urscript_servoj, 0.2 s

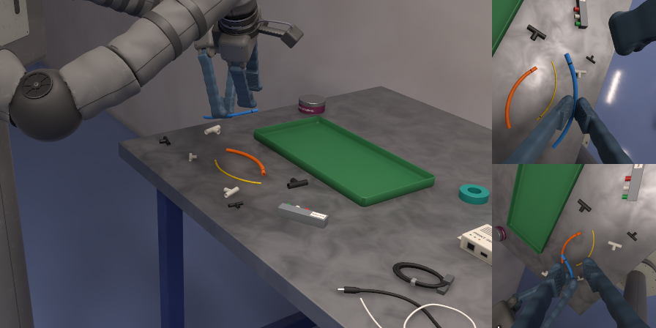R joints 72 16 -53 84 -137 116 22, 577 31 1052, 0 47 -88, 0 -88 -47, 26. L joints 60 40 -53 116 -138 106 7, 508 93 984, 19 -40 -90, -44 -85 28, 3. Camera 869 -1079 1446, -23 88 -42, 96 27 3
servoj([1.2585, 0.2787, -0.9168, 1.4670, -2.3859, 2.0238, 0.3871]) # right
rq_move(202) # right
servoj([1.0445, 0.7036, -0.9324, 2.0219, -2.4126, 1.8440, 0.1247]) # left
rq_move(249) # left

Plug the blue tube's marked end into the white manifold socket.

servoj([1.2428, 0.2362, -0.9301, 1.4445, -2.4033, 1.9915, 0.4094]) # right
servoj([0.9962, 0.6975, -0.8662, 1.9845, -2.3967, 1.7724, 0.1596]) # left
rq_move(255) # left
